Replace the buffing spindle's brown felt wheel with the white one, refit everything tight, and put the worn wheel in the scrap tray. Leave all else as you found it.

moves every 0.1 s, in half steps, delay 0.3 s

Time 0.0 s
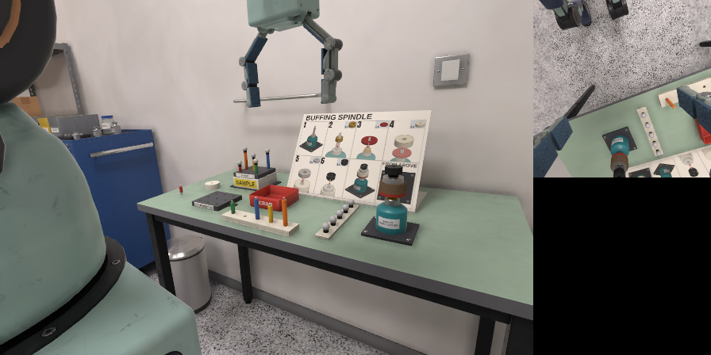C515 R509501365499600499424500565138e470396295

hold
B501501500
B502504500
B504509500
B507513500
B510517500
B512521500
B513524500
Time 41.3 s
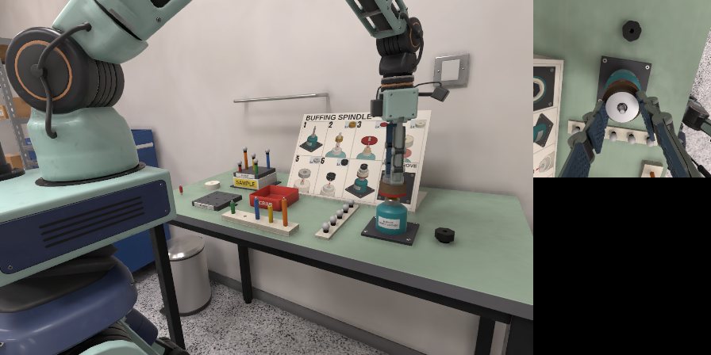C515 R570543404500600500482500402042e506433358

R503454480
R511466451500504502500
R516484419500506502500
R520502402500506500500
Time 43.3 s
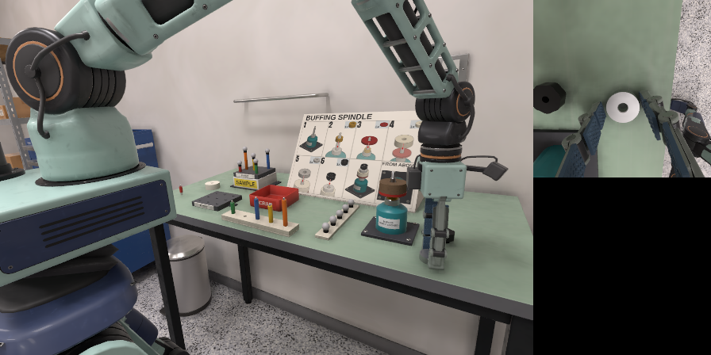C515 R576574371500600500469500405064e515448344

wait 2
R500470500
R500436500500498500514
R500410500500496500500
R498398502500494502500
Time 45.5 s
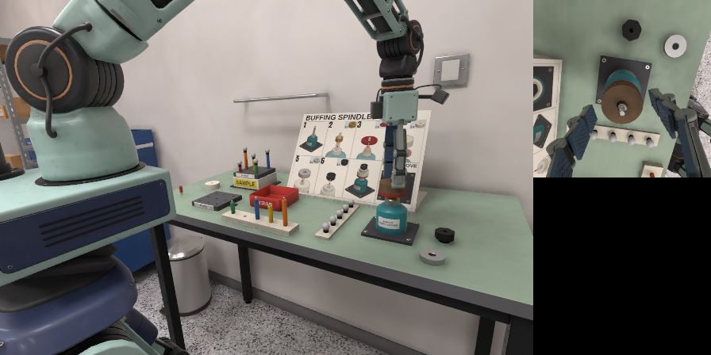C515 R570545404500600500482500402078e507434358

hold
R502498498500500500460
R502498500500500500460
R500500500500500500460
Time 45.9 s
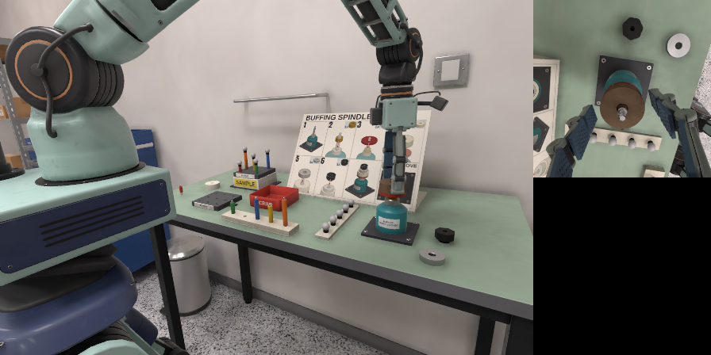C515 R570547404500600500482500402078e508434358

R498500500500500500460
R500500500500500500460
R500500500500500500490
R500500500500500500490
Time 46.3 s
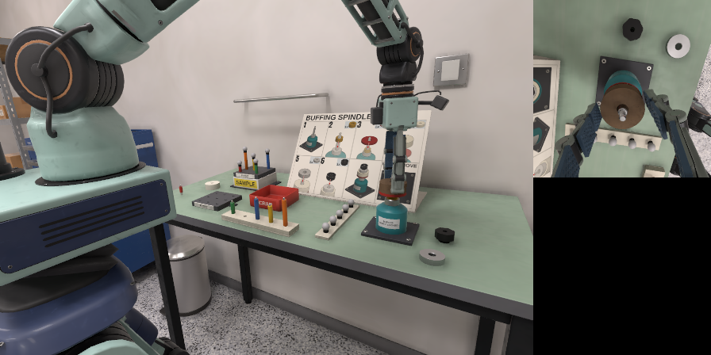C515 R570547404500600500482500402058e508434358

R500500500500500500490
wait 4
R500480500
R500458500
R500448500
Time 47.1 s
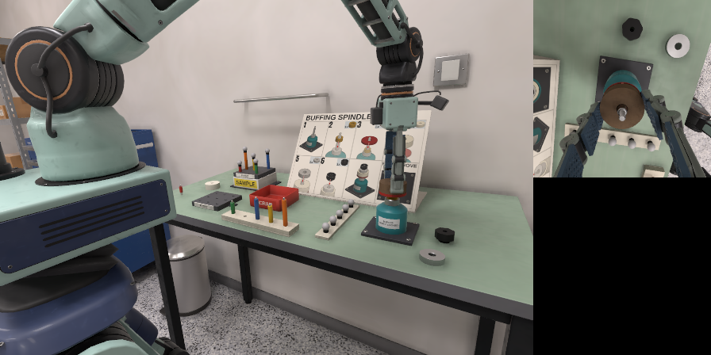C515 R570547404500600500482500402056e508434358

R498450502
R495450505
R486454512
R465466531500498500500
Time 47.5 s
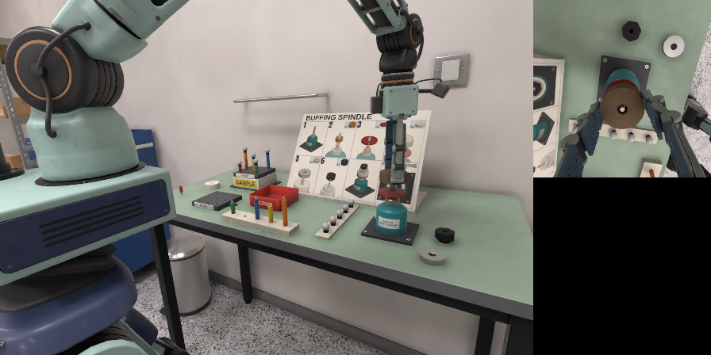C515 R570540404500600500482500402056e506431358

R442480552500496500500
R428492564
R423498570500498502500
R421502571500496502500
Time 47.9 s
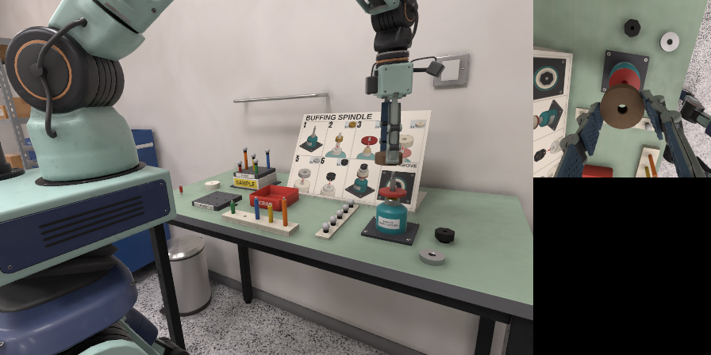C515 R564530409500600501483501401056e500424360

R421502569
R423502570500496500500
R421502571
R421500571502496502500
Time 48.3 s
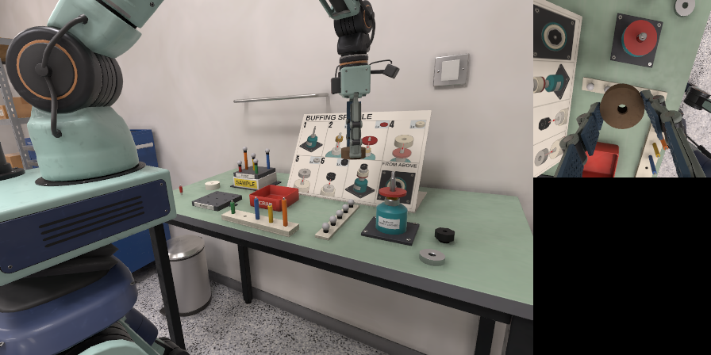C515 R549529422500600500485500401056e495420365

R421500569
R423502570500498500500
R423504572500496500500
R424508568e490506539
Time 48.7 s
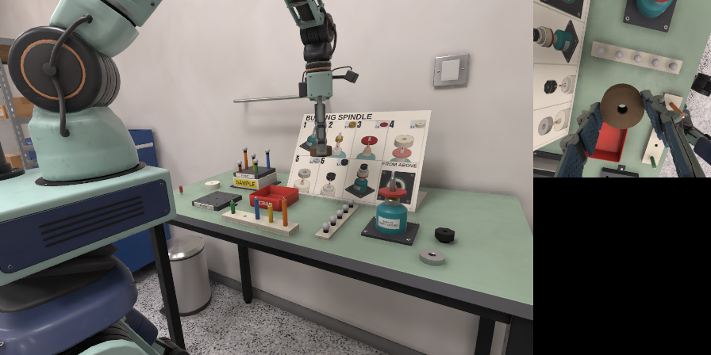C515 R530530440500600500488500401056e489417375

R424518566502498502500
R433540561502496500500
R442562554
R463580535500496500500
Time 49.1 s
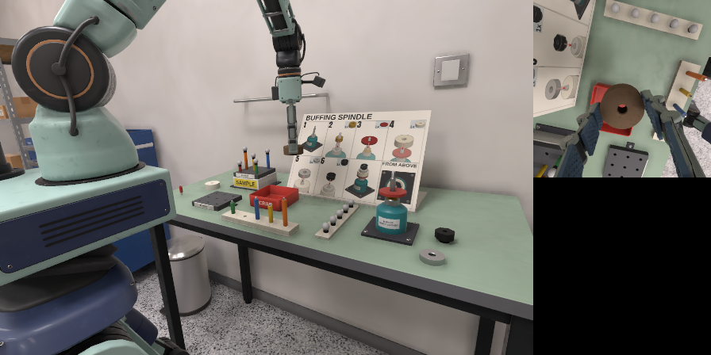C515 R515531453500600500490500401056e487417382

R479590519
R491578509502498500500
R495558503
R500530500
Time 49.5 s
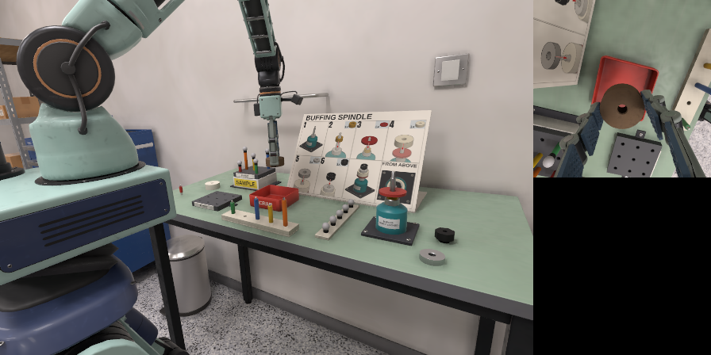C515 R503543464500600499493499400056e487424394

hold
R500500498
hold
R500504500
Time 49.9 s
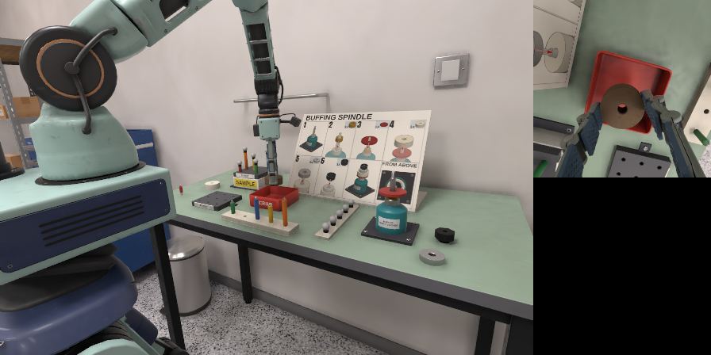C515 R502557466500600500493500400056e489430399

R499526496
R497550492
R497562492
R499558496
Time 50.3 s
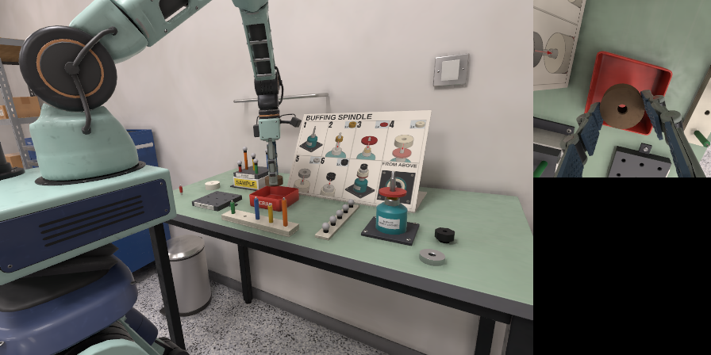C515 R502557465500600500493500400056e490430399

R500540500
R500524500500500500515
R500510500500500500513
hold
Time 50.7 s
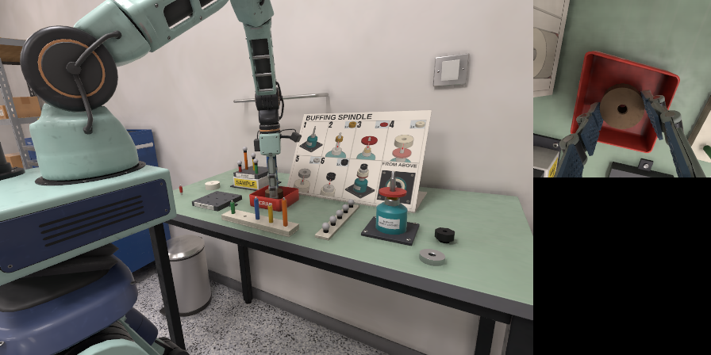C515 R501569464500600500493500400056e492436403

hold
hold
hold
R500470500
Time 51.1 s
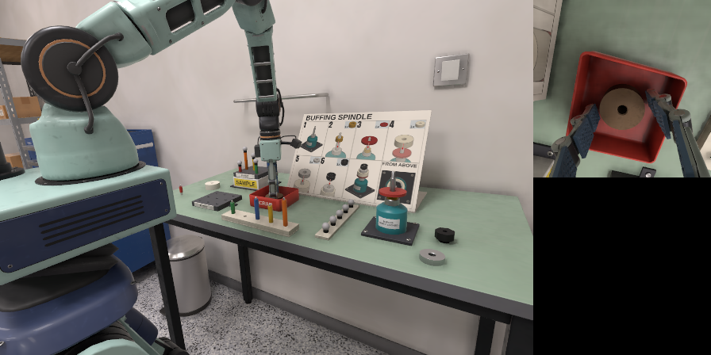C515 R501572464500600500493500400069e492439404

R500438500500500500513
R500412500500502500500
R498400500500504500500
R495392503500504500500
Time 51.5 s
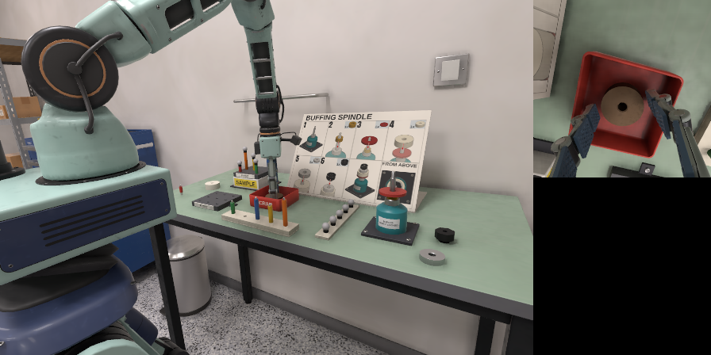C515 R501568464500600500493500400069e492437403

R489394508500506500500
R472402524500506502500
R454416540498506502500
R437440558498506502500
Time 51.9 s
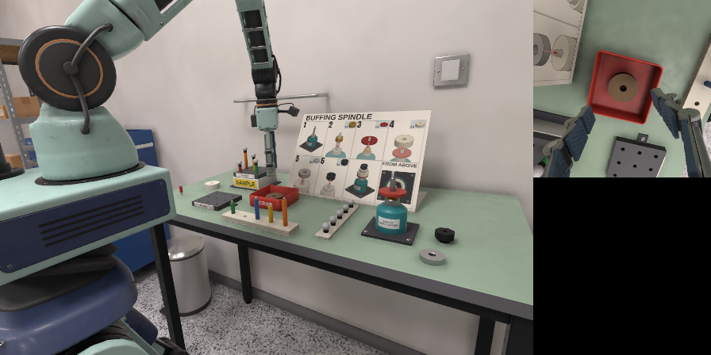C515 R500546465501600501491501400082e487425396

R424464568500506500500
R419484571500506500500
R417496571500506500500
R419502571500506500500
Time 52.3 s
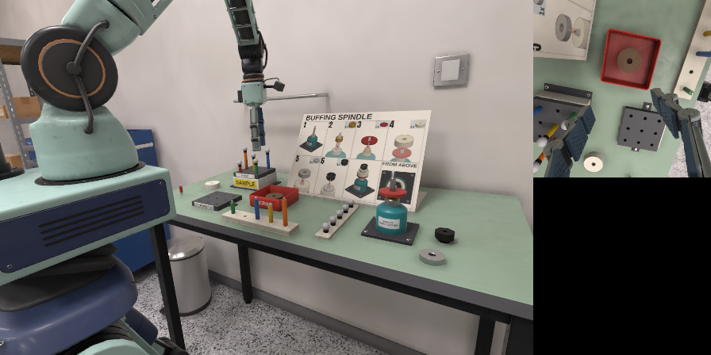C515 R490530474500600500486500401082e479419396

R419500573500506500500
R419500571500506502500
R419500569502506502500
R419502569502504500500
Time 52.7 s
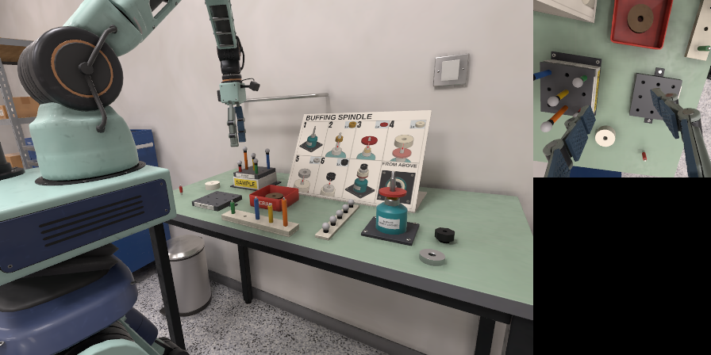C515 R472528490501600500481500402082e472423408

R417506573502504500500e456550556
R421526569502506500500e455560558
R433548561502506500500e456566554
R453574544502506500500e467564544
